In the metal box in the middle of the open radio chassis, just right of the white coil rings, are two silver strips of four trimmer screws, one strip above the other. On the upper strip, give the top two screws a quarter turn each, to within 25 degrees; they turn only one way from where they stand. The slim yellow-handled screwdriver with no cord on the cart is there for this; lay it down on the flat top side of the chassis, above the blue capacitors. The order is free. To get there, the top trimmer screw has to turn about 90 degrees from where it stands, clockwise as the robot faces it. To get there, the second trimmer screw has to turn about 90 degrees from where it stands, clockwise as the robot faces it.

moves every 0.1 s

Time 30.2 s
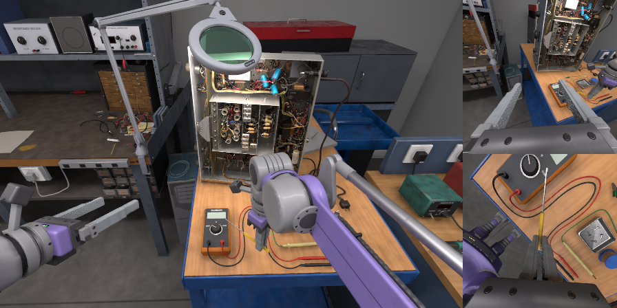C536 R516635339500600500573500569007e540558239 L439588335535537586593478472080e480565198

R502525495500525500500
R502525496500517500500
R501521498500509500500
R500515500
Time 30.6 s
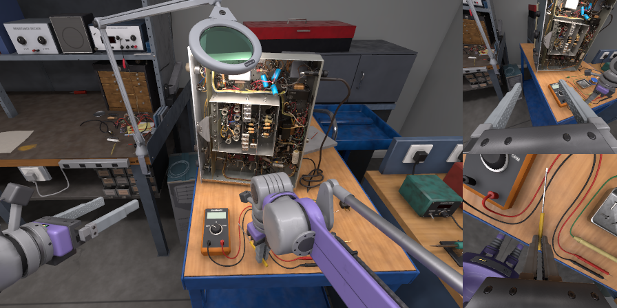C536 R517646338500600501589500546007e540558239 L439588335535537586593478472080e480565198

R500508500
R500504500
hold
hold
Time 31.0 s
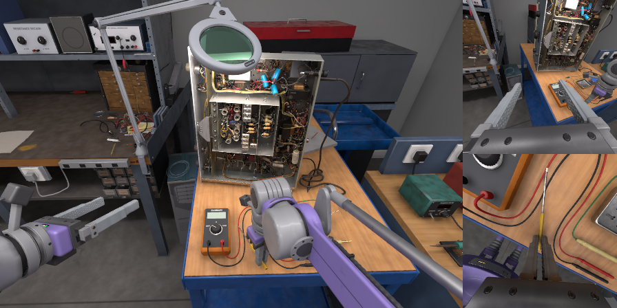C536 R516648338500600501589500546007e540558240 L439588335535537586593478472080e480565198

hold
R500500500500500500511
hold
hold
hold
